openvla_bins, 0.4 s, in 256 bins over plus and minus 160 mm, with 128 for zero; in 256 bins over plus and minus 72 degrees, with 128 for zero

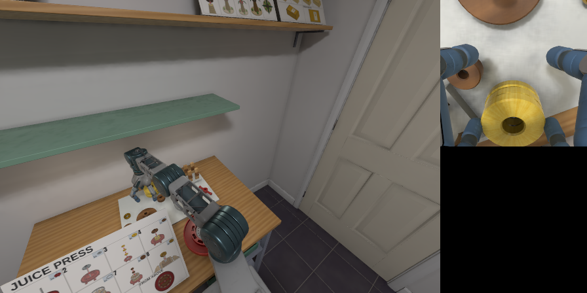R -409 263 905, 0 83 55, -78 -35 53, 112, tips 0 -63 158, 60 0 158, 0 67 158, -69 0 158. Base. Camera 783, 0 -83 -55

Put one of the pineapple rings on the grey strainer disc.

128 128 128 128 128 128 185 128 120 128 142 128 128 128 144 129 114 128 128 128 128 128
